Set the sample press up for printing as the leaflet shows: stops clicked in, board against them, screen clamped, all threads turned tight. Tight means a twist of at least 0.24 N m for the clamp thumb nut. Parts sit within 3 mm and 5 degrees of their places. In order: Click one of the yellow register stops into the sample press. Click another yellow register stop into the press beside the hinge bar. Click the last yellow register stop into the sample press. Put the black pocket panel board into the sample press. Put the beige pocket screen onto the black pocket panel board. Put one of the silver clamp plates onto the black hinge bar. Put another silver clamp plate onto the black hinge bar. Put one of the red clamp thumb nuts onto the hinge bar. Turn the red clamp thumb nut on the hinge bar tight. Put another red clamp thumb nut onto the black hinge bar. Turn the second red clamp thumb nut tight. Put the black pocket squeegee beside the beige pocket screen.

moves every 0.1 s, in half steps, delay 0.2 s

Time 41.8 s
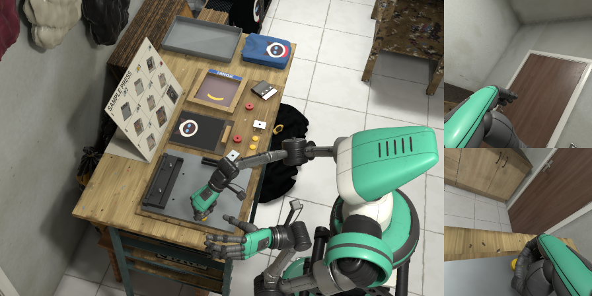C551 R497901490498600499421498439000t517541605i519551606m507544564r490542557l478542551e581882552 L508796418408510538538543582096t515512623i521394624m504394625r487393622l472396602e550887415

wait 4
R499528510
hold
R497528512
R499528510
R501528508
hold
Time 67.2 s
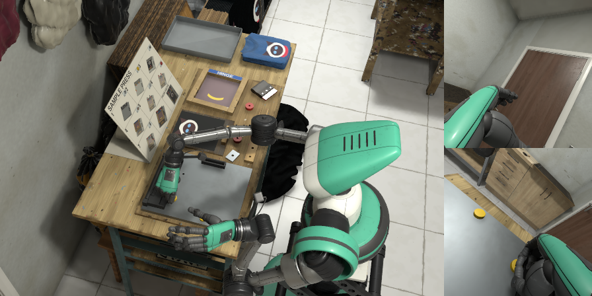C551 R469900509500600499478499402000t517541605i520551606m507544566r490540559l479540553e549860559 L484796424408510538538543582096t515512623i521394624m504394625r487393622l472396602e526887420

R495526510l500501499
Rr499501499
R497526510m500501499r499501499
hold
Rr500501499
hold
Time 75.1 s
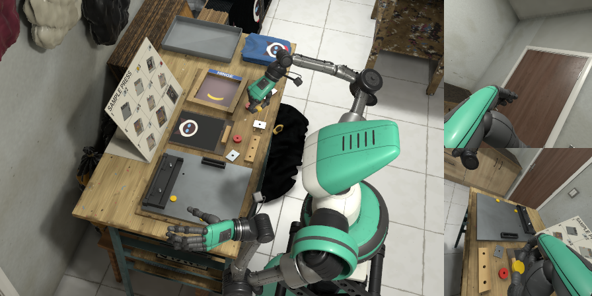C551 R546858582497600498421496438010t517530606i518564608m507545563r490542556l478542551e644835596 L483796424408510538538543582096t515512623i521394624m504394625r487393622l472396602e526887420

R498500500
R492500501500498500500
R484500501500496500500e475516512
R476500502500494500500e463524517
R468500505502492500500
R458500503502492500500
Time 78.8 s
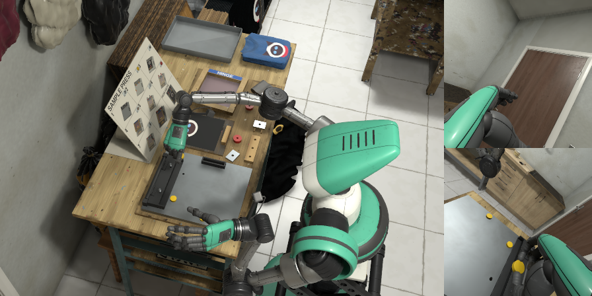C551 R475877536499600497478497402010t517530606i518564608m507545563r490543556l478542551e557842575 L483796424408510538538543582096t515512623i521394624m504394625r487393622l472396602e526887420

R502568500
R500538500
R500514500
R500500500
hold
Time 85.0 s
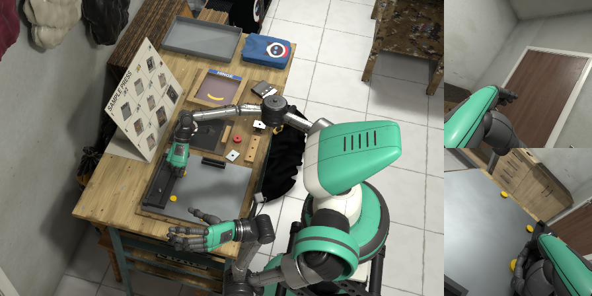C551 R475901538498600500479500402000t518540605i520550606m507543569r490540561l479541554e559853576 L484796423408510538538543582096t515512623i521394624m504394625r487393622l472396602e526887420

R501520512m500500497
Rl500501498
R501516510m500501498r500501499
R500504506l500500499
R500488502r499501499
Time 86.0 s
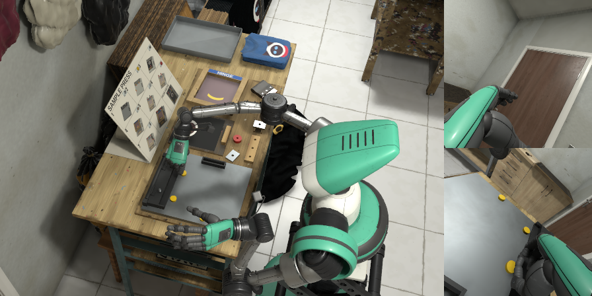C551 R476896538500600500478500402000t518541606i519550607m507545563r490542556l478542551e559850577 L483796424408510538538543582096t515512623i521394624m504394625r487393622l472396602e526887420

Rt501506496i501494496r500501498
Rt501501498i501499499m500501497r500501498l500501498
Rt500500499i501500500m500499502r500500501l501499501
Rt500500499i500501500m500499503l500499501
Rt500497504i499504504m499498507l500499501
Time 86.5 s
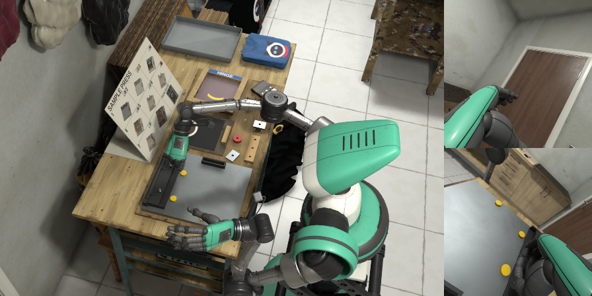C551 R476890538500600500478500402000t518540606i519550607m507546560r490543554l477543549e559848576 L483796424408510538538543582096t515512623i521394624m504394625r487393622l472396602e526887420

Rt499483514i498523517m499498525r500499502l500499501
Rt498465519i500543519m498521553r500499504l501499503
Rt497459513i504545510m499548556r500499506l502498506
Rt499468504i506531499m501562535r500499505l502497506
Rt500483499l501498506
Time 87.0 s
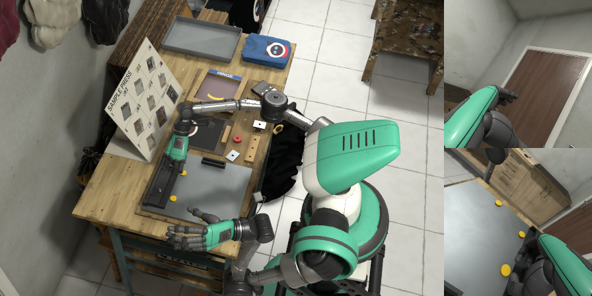C551 R476891538500600500478500402022t517522620i518575625m506543590r490542557l477541551e559848576 L483796424408510538538543582096t515512623i521394624m504394625r487393622l472396602e526887420

Rt500491498m501520500r500500502
Rr500500502l500500503
R500496500t500498499r500500502
R500478500r500500502
R500460500
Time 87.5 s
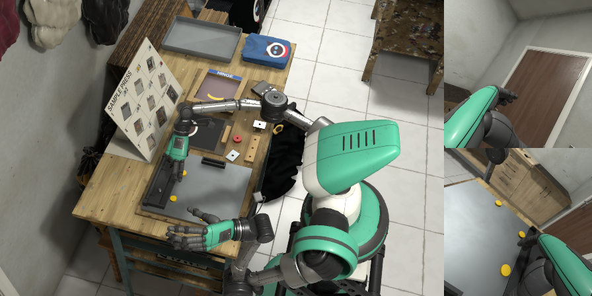C551 R476891538500600500478500402096t515488623i524606624m506606626r490541563l479539559e559848576 L483796424408510538538543582096t515512623i521394624m504394625r487393622l472396602e526887420

R500452500r500499501
R500458498r500499501
R502474500
R500490500500502500500
hold
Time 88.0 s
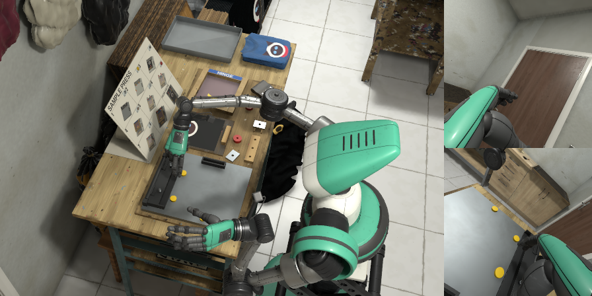C551 R476882538500600500478500402096t515488623i524606624m506606626r490541565l479539560e558844576 L483796424408510538538543582096t515512623i521394624m504394625r487393622l472396602e526887420

hold
hold
B499499500
B495494500
B488486500
B480477500
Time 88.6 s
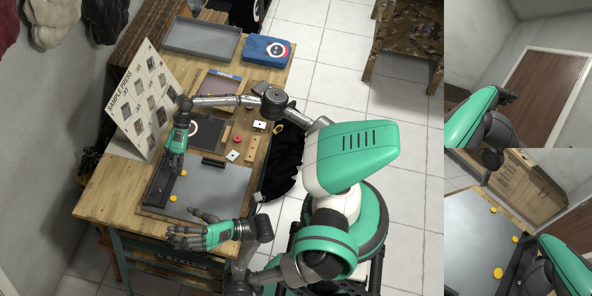C551 R476881538500600500478500403096t515488623i524606624m506606626r490540566l479539560e558844576 L483796424408510538538543582096t515512623i521394624m504394625r487393622l472396602e526887420

B473470500
B470466500
B470466500
B473469500
B478475500
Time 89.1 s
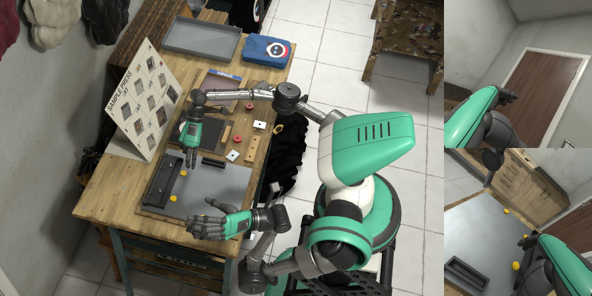C551 R490880547500600500478500403096t515488623i524606624m506606626r490540566l479539560e572844585 L498796434408510538538543582096t515512623i521394624m504394625r487393622l472396602e540887429

B485483499
hold
hold
hold
hold
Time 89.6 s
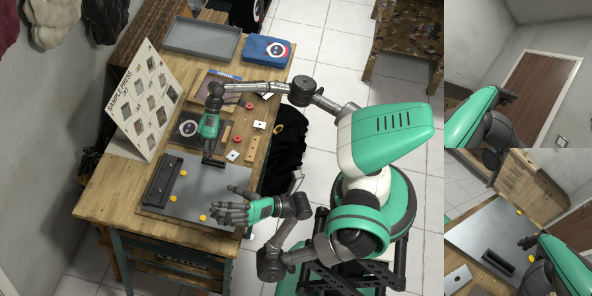C551 R503880556500600500477500403096t515488623i524606624m506606626r490540566l479539560e585844594 L511795443408510538538544581096t515512623i521394624m504394625r487393622l472396602e553887438

hold
hold
hold
hold
hold
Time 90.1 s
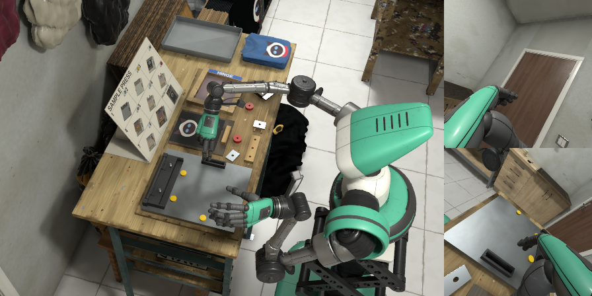C551 R502881556500600500477500403096t515488623i524606624m506606626r490540566l479539560e585844594 L510796442408510538538543582096t515512623i521394624m504394625r487393622l472396602e553887438

hold
hold
hold
hold
hold
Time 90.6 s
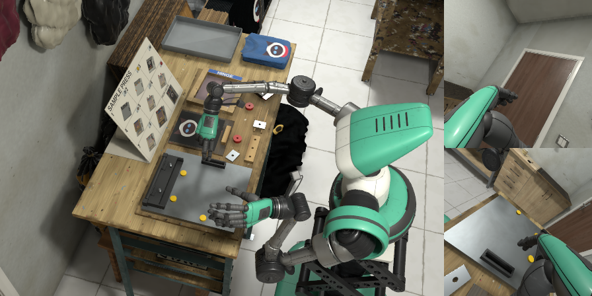C551 R502881556500600500477500403096t515488623i524606624m506606626r490540566l479539560e585844593 L510796442408510538538543582096t515512623i521394624m504394625r487393622l472396602e552887438

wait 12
R505496510498514498500t500509502i500497501m500498500
R510494521494530496500t500515502i500492502m500492500
R512494527492536497500t500517501i500489501m500489500
R512494527492538497500t500512500i500488500m500489500
R512492527492538499500t500511500i500490500m500489500
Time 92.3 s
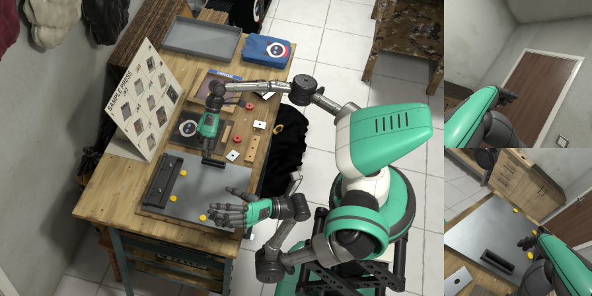C551 R503880557501600498467499405093t515495624i524603625m506603626r490540566l479539560e588844597 L509796442408510538538543582096t515512623i521394624m504394625r487393622l472396602e552887438

R514492527492538499500t500513500i500489500m500488500
R514494527492536499500t500516500i500489500m500488500
R514496525490536499500i500490500m500488500e547494532
R514496527490538499500t500502500i500489500m500488500
R514496527492538499500t500501500i500493500m500494500
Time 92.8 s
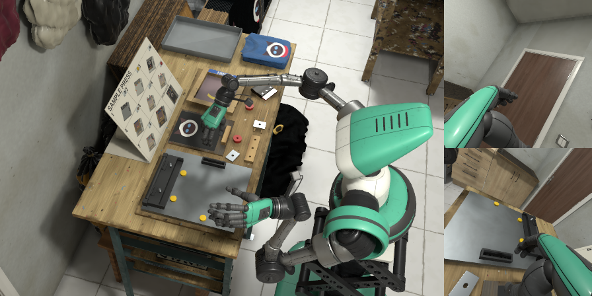C551 R506878564502600491440494421056t515515624i524585626m506586626r490540566l479539560e599845607 L510796442408510538538543582096t515512623i521394624m504394625r487393622l472396602e552887438

R512498527492538501500t500501500i500494500m500494500
R512498525490536503500t500503499i500498499m500498499
R514498527490536503500t501514497i499493498m500492497r500500498l500501498
R516500527492538503500t500501500i500498500m500498500r500500501l500501500
R516500527492538503500t500507498i500495499m500496499r500500499l500500498
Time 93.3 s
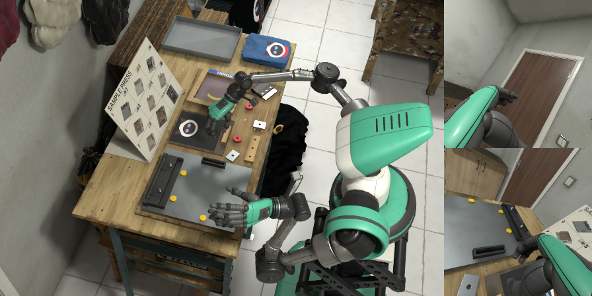C551 R509878571498599483416489447035t515522624i524572626m506572626r490540566l479539560e611844614 L510796442408510538538543582096t515512623i521394624m504394625r487393622l472396602e553887438

R514500525492536503500t499494502i501502501m500503502r500500501l500500501
R514502525492536505500t499495501m500502501
R514504525492538505500
R516504525492538505500i500501500
R516504525492536505500
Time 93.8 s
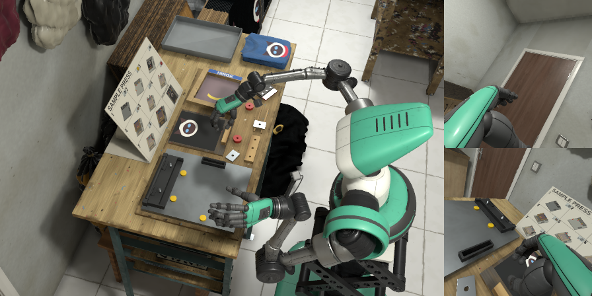C551 R513878578487597478403483483029t515526624i524570625m506570625r490540566l478539559e623844618 L510796442408510538538543582096t515512623i521394624m504394625r487393622l472396602e553887438

R516506525493536507500
R514512523494536506500
R511528517496526504500
R507542509498516502500e510502501
R502532504
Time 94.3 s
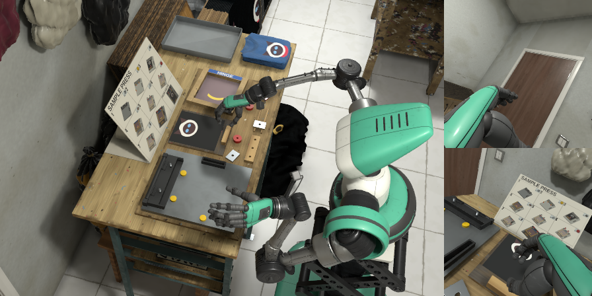C551 R516880585474594478404478518032t515524624i524570625m506570626r490540566l478539560e632845620 L510796442408510538538543582096t515512623i521394624m504394625r487393622l472396602e552887438

hold
hold
hold
hold
R500522498t500501500i500498500m500499500
R500544498t501504499m500497499l501500499
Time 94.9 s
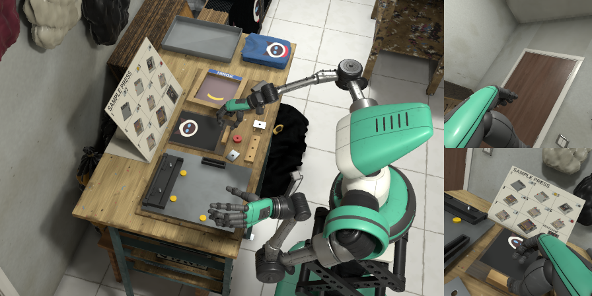C551 R517886587472594479406477525032t515524624i524570625m506570626r490540566l478539560e634846620 L510796442408510538538543582096t515512623i521394624m504394625r487393622l472396602e552887438

R500548498498500500500t500501500m500499500l501500500
R500540500
R502534500
R502528498
R502526498
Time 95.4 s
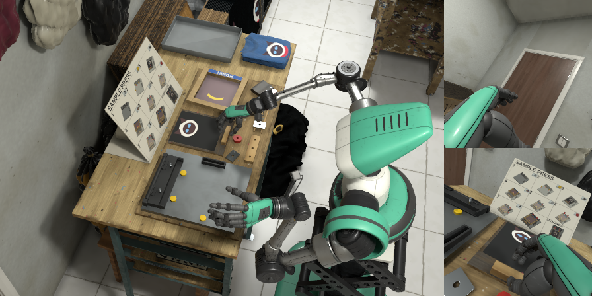C551 R517896586472594479406478525029t515525624i524569625m506569625r490540566l479539560e633848620 L510796442408510538538543582096t515512623i521394624m504394625r487393622l472396602e552887438

R500524500
R500516500
hold
hold
hold
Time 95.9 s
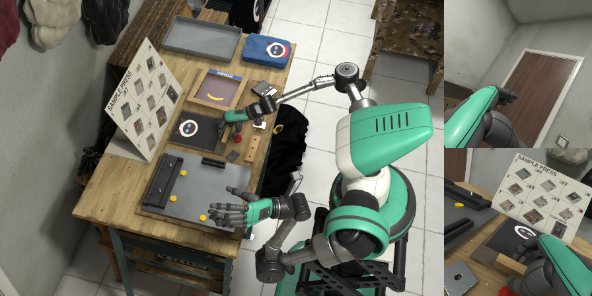C551 R517901586472594479406477525028t515526624i524569625m506569625r490540566l479539560e633849620 L510796442408510538538543582096t515512623i521394624m504394625r487393622l472396602e552887438

R502500500t500503500i500495500m500495500
R504496500
R504496500t500504500i500495500
Rt500503500i500495500m500495500
R502498500t500503500i499500500m500495500
Rt500503501m500495500
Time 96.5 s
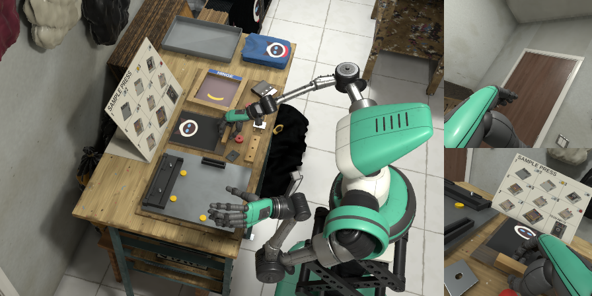C551 R517900586472594479406477525021t515529624i524565626m506565625r490540566l479539560e633849620 L510796442408510538538543582096t515512623i521394624m504394625r487393622l472396602e552887438

Rt500504499i499495499m500497499
Rt501514495i499488497m500492496r500500498l500500498
Rt502524490i498484495m499487493r500500497
Rt502526489i498484494m499487493l500500497
Rt502526490m499487494r500500497
Rr500500497l501501498
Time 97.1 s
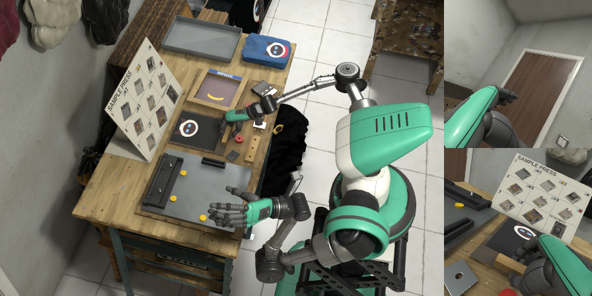C551 R518900586472594479406477525016t515532624i524563626m507562625r490540565l479539559e633849620 L510796442408510538538543582096t515512623i521394624m504394625r487393622l472396602e552887438

Rr500500497l501501498
Rr500500497l501501498
Rl500500498
Rr500501497l500500498
R500496500
R500482500l500501498
R500462500
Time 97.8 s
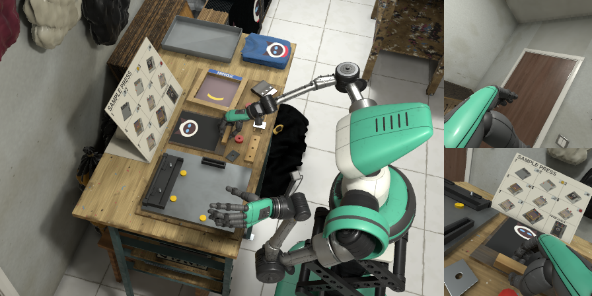C551 R518900586472594479406478525015t515532624i524562625m506562625r490540559l479540553e633849620 L510796442408510538538543582096t515512623i521394624m504394625r487393622l472396602e552887438

R500438500r499501499
R502420494
R504410474
R508414447r500501499e488476499
R512428423
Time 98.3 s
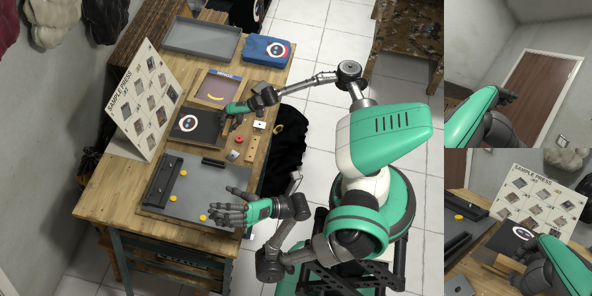C551 R518887585472594478406478525015t515532624i524562625m506562625r490542557l478541551e634847620 L510796442408510538538543582096t515512623i521394624m504394625r487393622l472396602e552887438

R513440409500502502500
R512450403
R514456399
R514464397
R516470394e434474475
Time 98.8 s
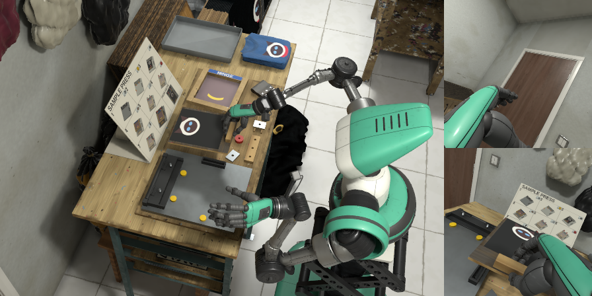C551 R521870563472594479406478526015t515532624i524562625m506562625r490543556l478541551e627842619 L510796442408510538538543582096t515512623i521394624m504394625r487393622l472396602e552887438

R516480394
R515490392
R515502392
R515510392e419484446
R515518392e421484440
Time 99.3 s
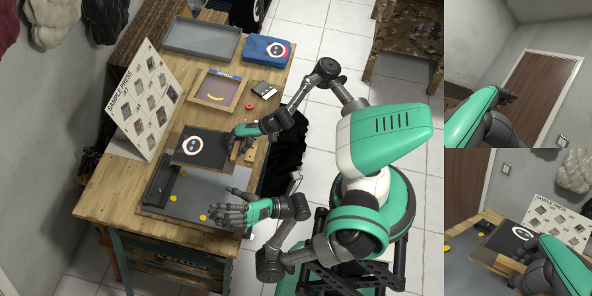C551 R525865535472594479406478526015t515532624i524562625m506562625r490543556l478541551e609837612 L510796442408510538538543582096t515512623i521394624m504394625r487393622l472396602e553887438

R514526399
R512544421
R510560449
R506562475
R504554494e491522491
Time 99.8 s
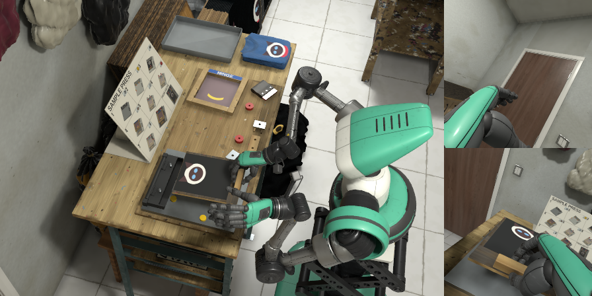C551 R528874510472594479406478526015t515532624i524562625m506562625r490543556l478541551e589836597 L510796441408510538538543582096t515512623i521394624m504394625r487393622l472396602e552887438

R502532500e498510498
hold
hold
hold
hold
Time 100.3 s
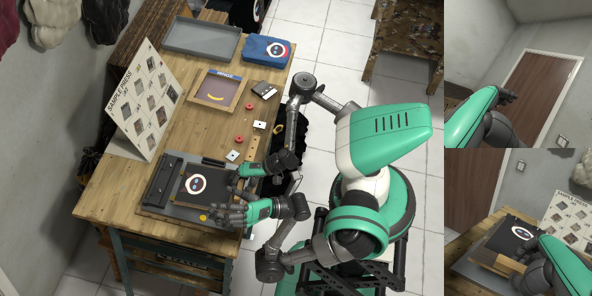C551 R528883508472594479406478526015t515532624i524562625m506562625r490543556l478541551e586841595 L510796442408510538538543582096t515512623i521394624m504394625r487393622l472396602e552887438

hold
R500496502
hold
hold
hold
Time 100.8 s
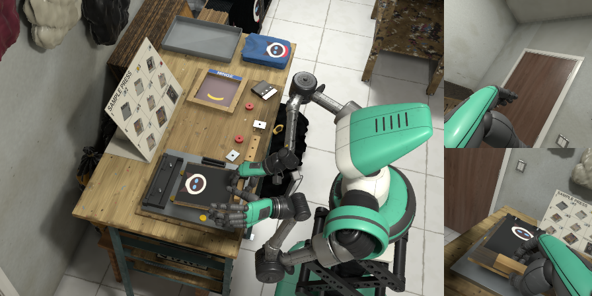C551 R528883508472594479406478526015t515532624i524562625m506562625r490543556l478541551e586841595 L510796442408510538538543582096t515512623i521394624m504394625r487393622l472396602e552887438

R504522502505502508500
R508544503505504512500
R510550501505506512500
R508540501e493516493
R504530500t503526490i497485495m499486493e496508494
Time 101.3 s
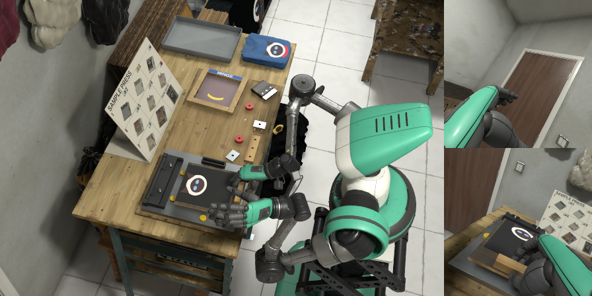C551 R529888509469593481407474527015t515532624i524562626m506562625r490543556l478541551e586843595 L510796442408510538538543582096t515512623i521394624m504394625r487393622l472396602e552887438

R500520500500500500500
R498516500500500498500
R498514500500500496500
R500508500
hold
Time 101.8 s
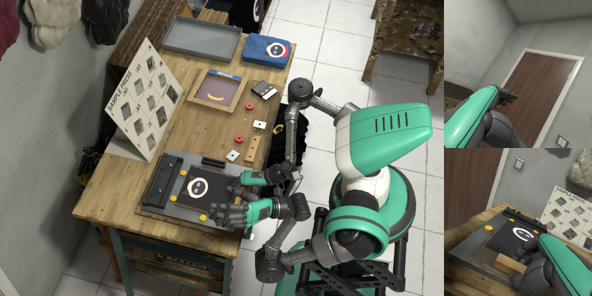C551 R529896509467593483408473528015t515533624i523563626m506562625r490543556l478541551e584847593 L510796442408510538538543582096t515512623i521394624m504394625r487393622l472396602e552887438

hold
R500500500
R500498502
R500496502
R500494502500500502500
R502494504500498504500
R502494504502496506500
R502496498
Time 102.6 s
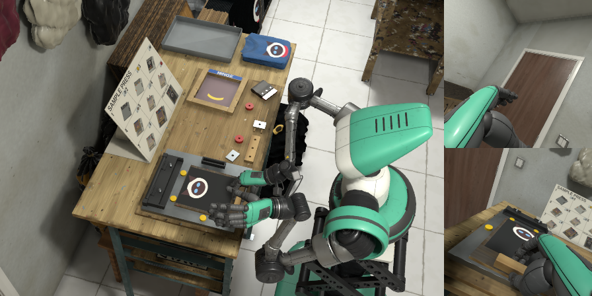C551 R529896509468593482408474528015t515533624i523563626m506562625r490543556l478541551e585847594 L510796442408510538538543582096t515512623i521394624m504394625r487393622l472396602e552887438

R501498492500498502500
R499500490
R497498492
R498498496500500498500
R498500500500500496500
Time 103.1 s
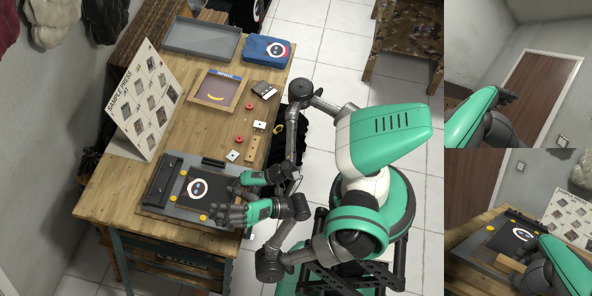C551 R529896508467593482408472526015t515533624i523563626m506562625r490543556l478541551e585847594 L510796442408510538538543582096t515512623i521394624m504394625r487393622l472396602e552887438

R496500502
R494498502500500498500
R494498500
R494500500500500500500
R494500502500500500500
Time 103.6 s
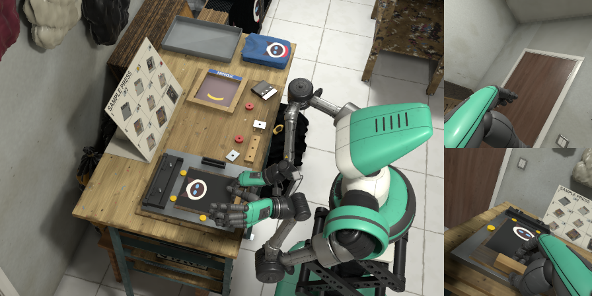C551 R529896508469593482407474526015t515533624i523563626m506562625r490543556l478541551e584847593 L510796442408510538538543582096t515512623i521394624m504394625r487393622l472396602e552887438

hold
hold
hold
R496500500500500500500t501514496i499493498m500493497
Rt500501500i500500501m500499500
Rt500499500i500501500m500501500
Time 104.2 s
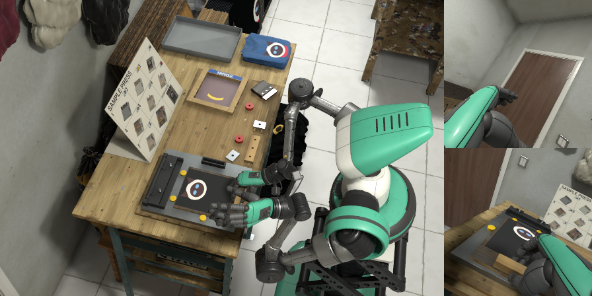C551 R528896508471594481406476526015t515532624i523562626m506561625r490543556l478541551e585847593 L510796442408510538538543582096t515512623i521394624m504394625r487393622l472396602e552887438

R496502502t500499500i500502500m500502500
Rt500499499i500503499m500503499
Rt500499500i500503500m500503500
Rt500496500i500506500m500506500r500500503l500499502
Rt500496500r500499504l500498505
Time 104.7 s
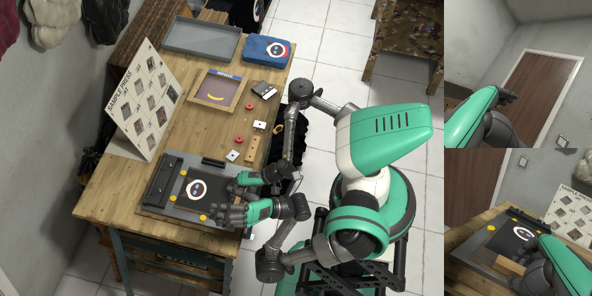C551 R528896508471594481406476526021t515527625i523564626m506563625r490543556l478541551e585847594 L510796442408510538538543582096t515512623i521394624m504394625r487393622l472396602e552887438

Rt500496500r500498507
hold
R502498498t500501500r500501503l501500502
R504496498i500499499r500500502
R504496500r500500502l500500502
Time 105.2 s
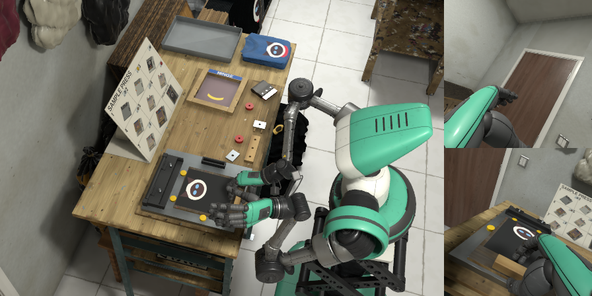C551 R527897508471594481406476526032t515523624i523570626m506569625r490541563l478539556e585847594 L510796442408510538538543582096t515512623i521394624m504394625r487393622l472396602e552887438

Rl500500502
R502488500r500499501e500486500
R502466500r500499501
R502450500
R500446500
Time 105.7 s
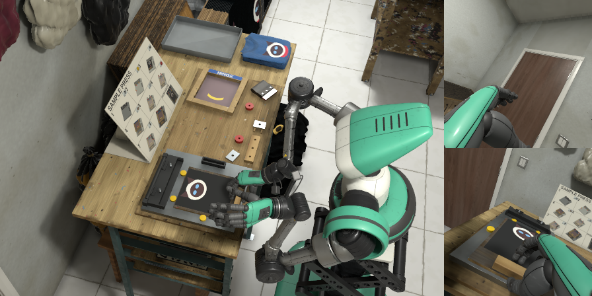C551 R528894508471594481406476526030t515524624i523569625m506569625r490540565l478539559e585846594 L510796442408510538538543582096t515512623i521394624m504394625r487393622l472396602e552887438

R500460500
R500480500
hold
hold
hold
